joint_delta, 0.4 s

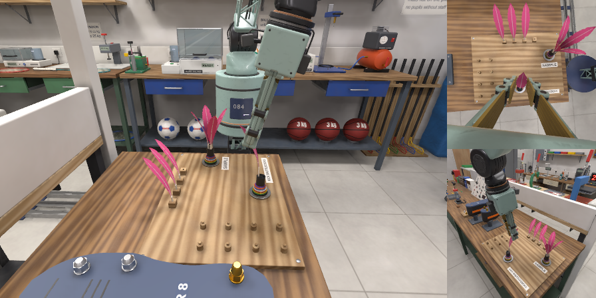R joints -4 43 92 -17 50 119, 849 -14 175, -5 -23 -97, -98 22 0, 31. Torso joints 167. Camera 1383 -77 411, -89 -1 -46, -2 100 0

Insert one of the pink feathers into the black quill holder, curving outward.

R500502501499497501499
